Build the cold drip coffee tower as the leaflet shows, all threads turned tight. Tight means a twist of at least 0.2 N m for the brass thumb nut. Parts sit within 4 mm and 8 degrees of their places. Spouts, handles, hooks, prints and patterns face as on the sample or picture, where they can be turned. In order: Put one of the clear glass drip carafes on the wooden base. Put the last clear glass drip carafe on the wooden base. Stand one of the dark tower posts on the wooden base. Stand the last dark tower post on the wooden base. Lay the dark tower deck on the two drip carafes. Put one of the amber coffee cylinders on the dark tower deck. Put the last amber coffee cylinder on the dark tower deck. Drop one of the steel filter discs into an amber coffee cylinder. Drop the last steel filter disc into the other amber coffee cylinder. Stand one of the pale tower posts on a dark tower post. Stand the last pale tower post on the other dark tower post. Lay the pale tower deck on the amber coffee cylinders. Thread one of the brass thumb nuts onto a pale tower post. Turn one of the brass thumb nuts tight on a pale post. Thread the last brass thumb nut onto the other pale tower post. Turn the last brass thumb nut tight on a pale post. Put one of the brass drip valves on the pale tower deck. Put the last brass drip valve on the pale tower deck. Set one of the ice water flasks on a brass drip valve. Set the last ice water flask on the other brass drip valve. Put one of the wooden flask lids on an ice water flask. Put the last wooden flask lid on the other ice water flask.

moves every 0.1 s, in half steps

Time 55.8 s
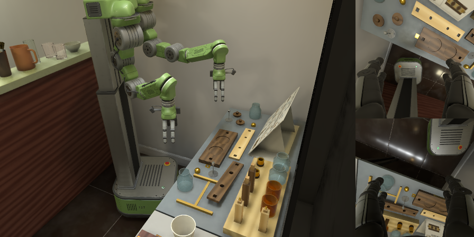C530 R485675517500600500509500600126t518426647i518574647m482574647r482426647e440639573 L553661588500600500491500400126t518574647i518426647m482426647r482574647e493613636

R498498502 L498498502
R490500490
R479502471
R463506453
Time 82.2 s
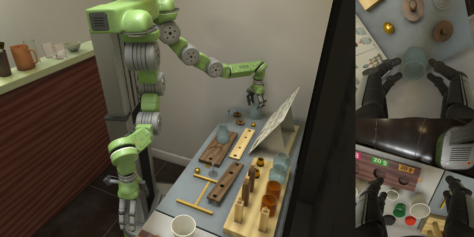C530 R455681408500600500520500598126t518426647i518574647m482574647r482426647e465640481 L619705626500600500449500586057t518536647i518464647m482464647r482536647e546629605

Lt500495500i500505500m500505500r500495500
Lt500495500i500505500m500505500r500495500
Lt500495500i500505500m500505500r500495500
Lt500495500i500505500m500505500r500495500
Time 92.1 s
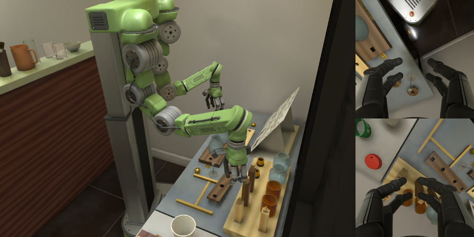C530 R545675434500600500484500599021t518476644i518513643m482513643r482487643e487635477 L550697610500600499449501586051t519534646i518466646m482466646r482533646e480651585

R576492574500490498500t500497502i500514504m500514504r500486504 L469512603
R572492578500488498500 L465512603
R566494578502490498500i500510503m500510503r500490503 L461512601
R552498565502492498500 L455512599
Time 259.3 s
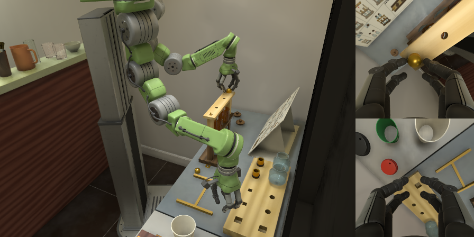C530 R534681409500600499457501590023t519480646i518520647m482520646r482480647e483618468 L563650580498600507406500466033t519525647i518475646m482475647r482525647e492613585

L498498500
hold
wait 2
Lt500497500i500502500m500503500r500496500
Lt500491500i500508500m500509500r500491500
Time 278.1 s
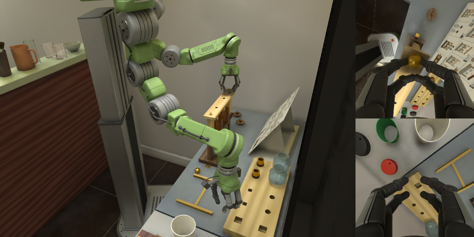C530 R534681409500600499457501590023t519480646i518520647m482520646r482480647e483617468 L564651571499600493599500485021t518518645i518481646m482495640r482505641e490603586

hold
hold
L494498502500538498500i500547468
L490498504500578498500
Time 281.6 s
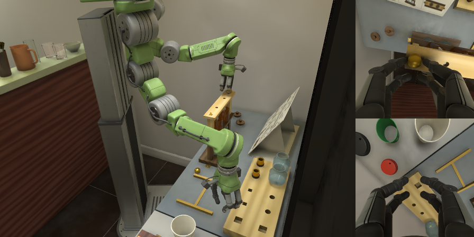C530 R534681409500600499457501590023t519480646i518520647m482520646r482480647e483617468 L561650577493600503465500406032t518523646i518476646m482484644r482517644e489597586

Lm500491503r500509503
L498498502m500494502
L498496502r500503501
Lm500498501r500502501
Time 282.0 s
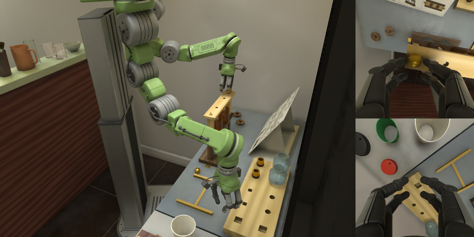C530 R534681409500600499457501590023t519480646i518520647m482520646r482480647e483617468 L561650577493600503465500406033t518524647i518476646m482477646r482523646e489597586

hold
hold
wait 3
L498496494500452500500
L496494488500404500500
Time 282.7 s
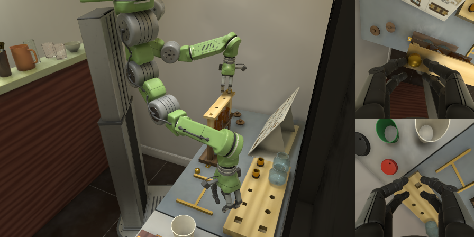C530 R534681409500600499457501590023t519480646i518520647m482520646r482480647e483617468 L561649576493600501489500401033t518524647i518476646m482476647r482524647e489598585

L498496486500386500500
L502498486500382500500
L506498486500382500500
L508498488500382500500
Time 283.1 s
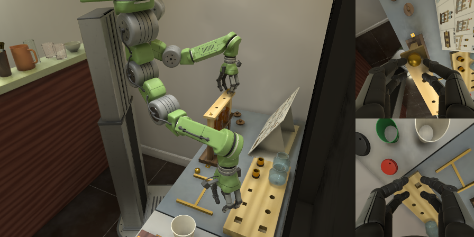C530 R534681409500600499457501590023t519480646i518520647m482520646r482480647e483617468 L562649572494600496569501428033t518524647i518476646m482476647r482524647e491603585

L510500492500384500500
L512500496500382500500
L514498498500382498500
Re500498500 L516498502500382498500e506522500
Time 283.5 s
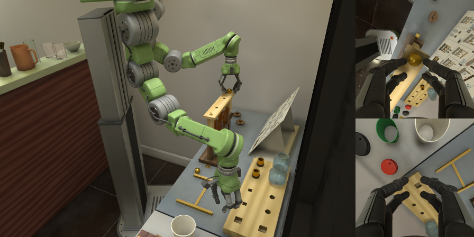C530 R534681409500600499457501590023t519480646i518520647m482520646r482480647e483617468 L565649571501600493600500508033t518524647i518476646m482476647r482524647e492610585

L514500506500384500500
L512500508500384500500
L512498512500384500500
L510498514498382500500
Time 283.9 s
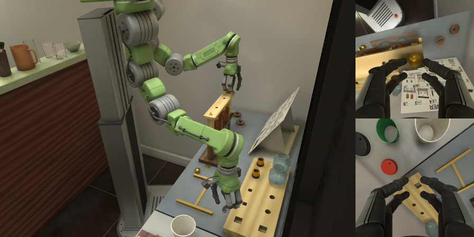C530 R534681409500600499457501590023t519480646i518520647m482520646r482480647e483617468 L569649573506600496558500581033t518524647i518476646m482476647r482524647e494614585

L506500516498382500500e502506500
L502500518500384500500
L498498518500384500500
L494500518500382500500
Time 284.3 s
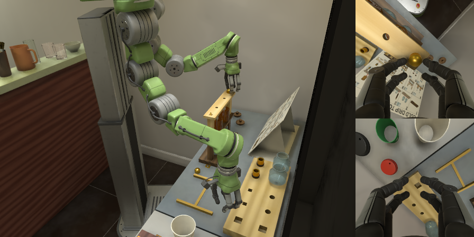C530 R534681409500600500457500590023t519480646i518520647m482520646r482480647e483617468 L569649576507600501474500597033t518524647i518476646m482476647r482524647e494616585

L492500516500384500500
L490498516500384500500
L486500514500384500500
L484502510500382500500
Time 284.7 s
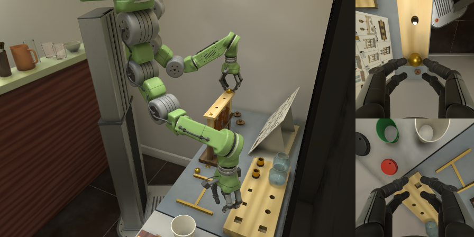C530 R534681409500600499457501590023t519480646i518520647m482520646r482480647e483617468 L567649579503600506409500542033t518524647i518476646m482476647r482524647e495617585

L482502506500384500500
L482500504500392500500
L488500502500432500500
L494500502500476500500
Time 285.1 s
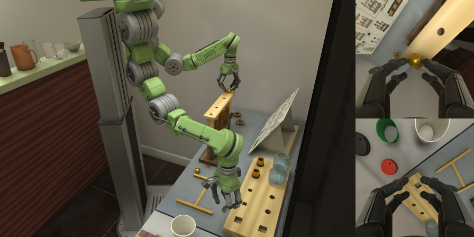C530 R534681409500600499457501590023t519480646i518520647m482520646r482480647e483617468 L564650580499600507402500480033t518524647i518476646m482476647r482524647e493614585

L498500502500496500500
hold
hold
L498500502
L496502502500498500500
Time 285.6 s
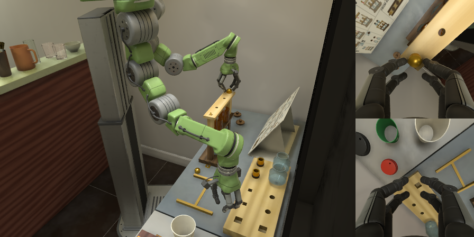C530 R534681409500600499457501590023t519480646i518520647m482520646r482480647e483617468 L564650580499600507402500480033t518524647i518476646m482476647r482524647e493614585

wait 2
L498500502
hold
Lt500497500i500502500m500503500r500497500
Lt500491500i500507500m500509500r500491500
L498500502t500489500i500511500m500511500r500489500
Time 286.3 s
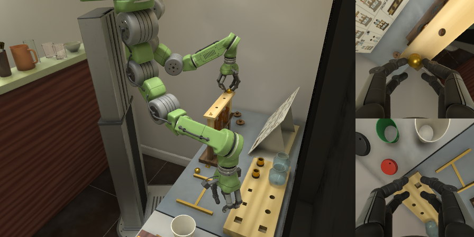C530 R534681409500600499457501590023t519480646i518520647m482520646r482480647e483617468 L564650580498600507402500479030t518523647i518477646m482477647r482523647e493614585

Lt500492497i500512497m500512496r500488496
Lt500480490i500529486m500526486r500474486
Lt500469481i500544472m500537474r500463474
Lt500468481i500544471
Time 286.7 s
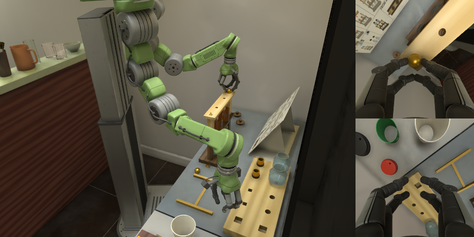C530 R534681409500600499457501590023t519480646i518520647m482520646r482480647e483617468 L564651580498600507402500479022t518518646i518480646m482495640r482505640e493614585

L498498502t500466480i500547469m500531479r500469479
L498498502
hold
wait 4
L504500502498540500500
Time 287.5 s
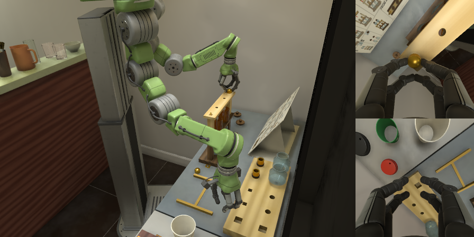C530 R534681409500600499457501590023t519480646i518520647m482520646r482480647e483617468 L564651580498600507402500479021t518517646i518480646m482495641r482505641e493614585

L510500502498578500500
L510500500500592500500
L510500498500586500500
L506500500500554500500
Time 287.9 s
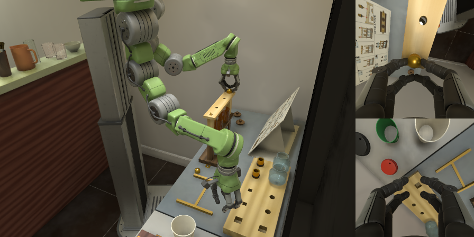C530 R534681409500600499457501590023t519480646i518520647m482520646r482480647e483617468 L567651579503600507408500539021t518517646i518480646m482495641r482505641e493614585

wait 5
Le486462504
L498502502
Le486464504
Le486464504
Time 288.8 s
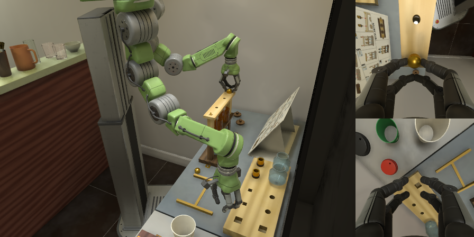C530 R534681409500600499457501590023t519480646i518520647m482520646r482480647e483617468 L567651579503600506412500547021t518517646i518480646m482495641r482505641e493614585

Le486464504
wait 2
L500500500500540500500
L504500496500578500500
L504502492500592500500
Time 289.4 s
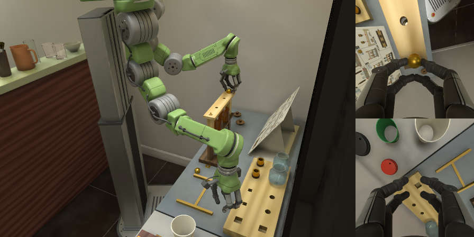C530 R534681409500600499457501590023t519480646i518520647m482520646r482480647e483617468 L568651578505600505435500576021t518517646i518480646m482495641r482505641e492614585

L504502492500586500500
L500500496500554500500
Lt501467482i499548468m500531478
hold
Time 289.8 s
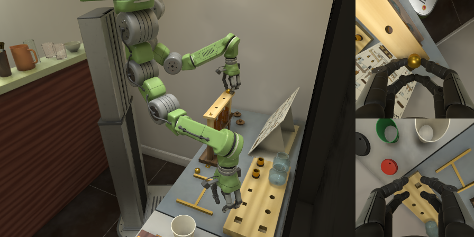C530 R534681409500600499457501590023t519480646i518520647m482520646r482480647e483617468 L569651577506600503462500593021t519517646i518480646m482495641r482505641e492613585

L498500500500500500500
L498500500500506500500
L498500496500538500500
L498502490500574500500
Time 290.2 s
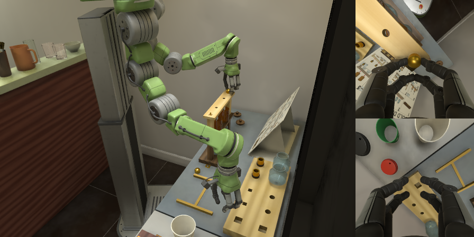C530 R534681409500600499457501590023t519480646i518520647m482520646r482480647e483617468 L569651577507600501481500598021t519517646i518480646m482495641r482505641e492612585

L498500488500590500500
L496500488500586500500
L496502494500556498500
L496500498
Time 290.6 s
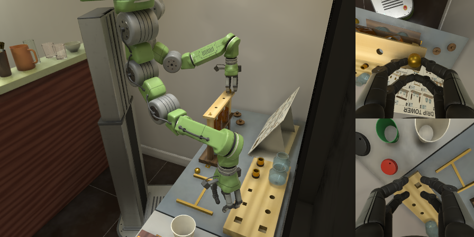C530 R534681409500600499457501590023t519480646i518520647m482520646r482480647e483617468 L569651574507600498529500596021t520517646i518481646m482495641r482505641e491611585

hold
hold
L494502496500542500500
L492502492500576500500
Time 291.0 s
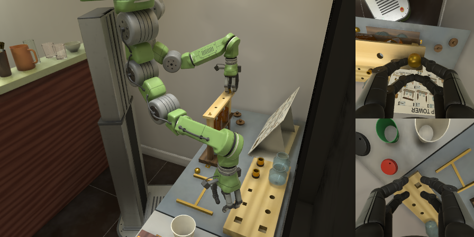C530 R534681409500600499457501590023t519480646i518520647m482520646r482480647e483617468 L568651574506600497549500587021t521517646i518481646m482495641r482505641e491610585

L492500494500556500500
L496500498500522500500
hold
Lt497467481i501547468
Lt497474488i501538479m500524485r500476485
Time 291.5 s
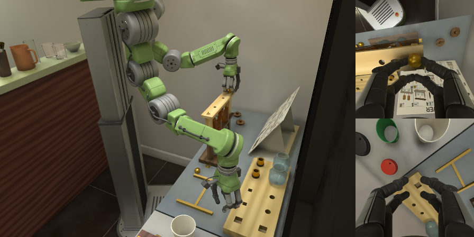C530 R534681410500600499457501590023t519480646i518520647m482520646r482480647e483617468 L568651573506600496562500578021t521518646i518481646m482495641r482505641e491609585

Lt499491497i501515495m500509496r500491496
Lt501500500i500500501m500500501r500500501
Lt501501500i500499500m500499500r500501500
Lt500501499i500498499m500499499r500501499
L498502502t500501499i500498499m500499499r500501499
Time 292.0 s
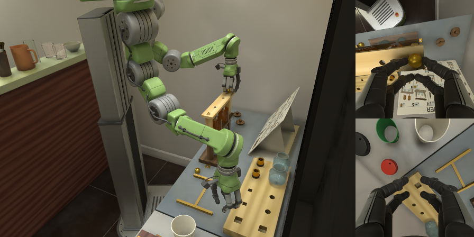C530 R534681409500600499457501590023t519480646i518520647m482520646r482480647e483617468 L568651573505600496563500578026t522521646i518479646m482493642r482507642e491609585

Lt499505500i500495500m500492501r500508501
Lt498507500i500493500m500486503r500514503
Li500493501m500485504r500515504
Lt498501500i500493501m500489503r500511503
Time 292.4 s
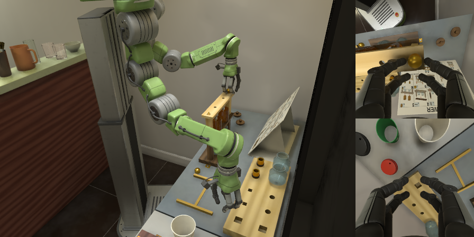C530 R534681409500600499457501590023t519480646i518520647m482520646r482480647e483617468 L568651573505600496563500578038t520527646i518474646m482481644r482519644e491609585

Lm500493502r500507502
L498498502i500496501
hold
L498498502
Lm500499500
L498498502i500501500r500501500
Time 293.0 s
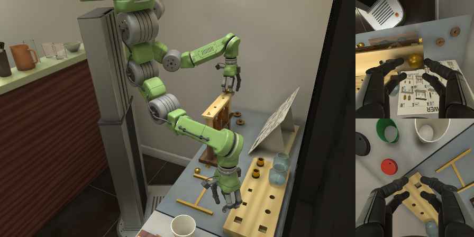C530 R534681409500600499457501590023t519480646i518520647m482520646r482480647e483617468 L568651573505600496563500578041t519526646i518470647m482474646r482526646e491609585

Li500502500
Li500503499
Li500504499
Li500503500
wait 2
L496480500t500503500i500497500m500496500r500503500
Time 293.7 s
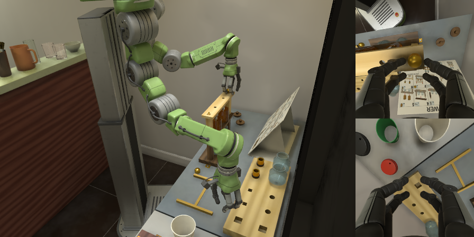C530 R534681409500600499457501590023t519480646i518520647m482520646r482480647e483617468 L568650573505600496563500578037t519526646i518474647m482474646r482526646e491609585

L494462494498498500500t500503501
L481464476500490500500m500497500r500503500
L463476455500482500500
L452486435500474500500
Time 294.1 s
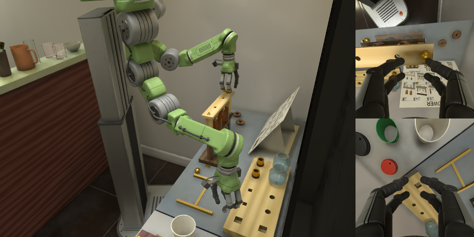C530 R534681409500600499457501590023t519480646i518520647m482520646r482480647e483617468 L563644566506600496555500584043t519529647i518471647m482470646r482529646e489607584

L442494421500468502500
L438500416500466502500
L438504416498466500500e474508491
L440506416498466500500
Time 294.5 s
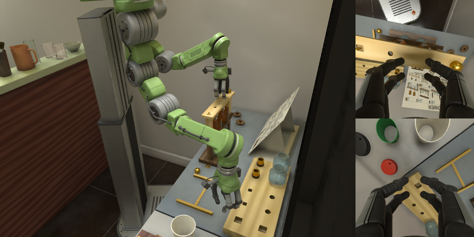C530 R534681409500600499457500590023t519480646i518520647m482520646r482480647e483616468 L550644547507600498532499595043t519529647i518471647m482470646r482530646e482609582

L440506418498468500500
L438506416498468502500
L438504416498466502500
L440504416498466500500
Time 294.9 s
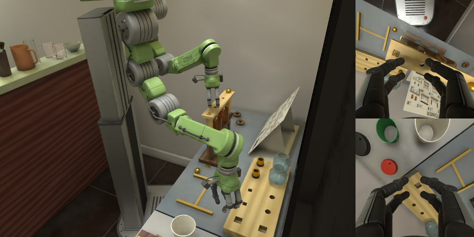C530 R534681409500600499457501590023t519480646i518520647m482520646r482480647e483616468 L537645529507600500507499600043t519529647i518471647m482470646r482530646e481611579

L440504416498466500500
L438508416498466502500
L440514420498468502500
L452532433498474500500
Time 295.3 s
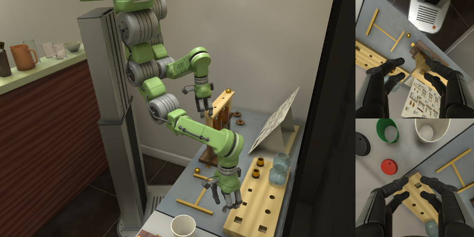C530 R534681409500600499457501590023t519480646i518520647m482520646r482480647e483616468 L524648511507600502483499598043t519529647i518470647m482470646r482530646e482614571

L461554447498480500500
L475576467498486500500
L486592486498492500500
L494602496
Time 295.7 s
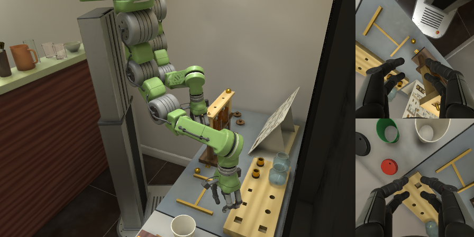C530 R534681409500600499457501590023t519480646i518520647m482520646r482480647e483616469 L520666504507600503474499596043t519529647i518470647m482470646r482530646e481622568

L496604498
L498604500496500500500
L498604500496498500500
L498604500
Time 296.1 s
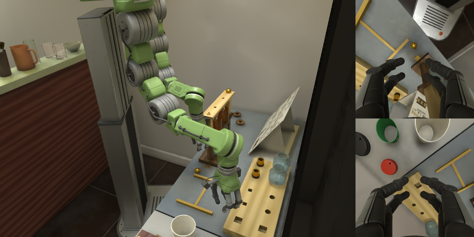C530 R534681409500600499457501590023t519480646i518520647m482520646r482480647e483616469 L519689503507600503473499596043t519529647i518470647m482470646r482530646e480626571

L498602500
L498588500498500500500
L500570500
L500548502
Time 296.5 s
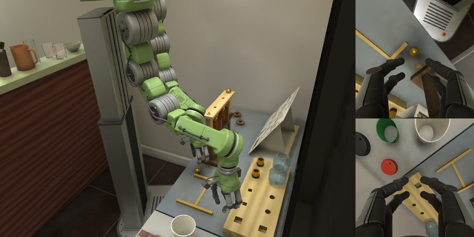C530 R534681409500600499457501590023t519480646i518520647m482520646r482480647e483616469 L519706503507600503472499596043t519529647i518470647m482470646r482530646e481626569

L498528502
L500512502
hold
hold
